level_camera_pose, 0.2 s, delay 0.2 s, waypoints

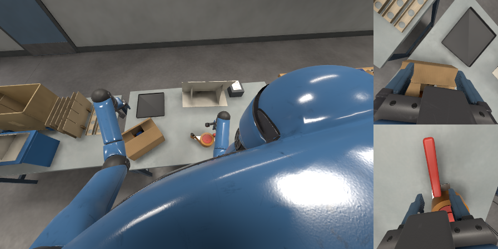R 224 870 396, 0 100 0, 24 0 -97, 56. L -414 649 442, -13 95 30, 82 -7 57, 94. Base. Head -30 62. Camera 947, 0 88 47, 100 0 0
R556717349500600500524500403056 L397662360487595530582493557094 B500500500 E500500

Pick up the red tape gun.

R556733348500600500520500402056 L397662360487595529582493557094
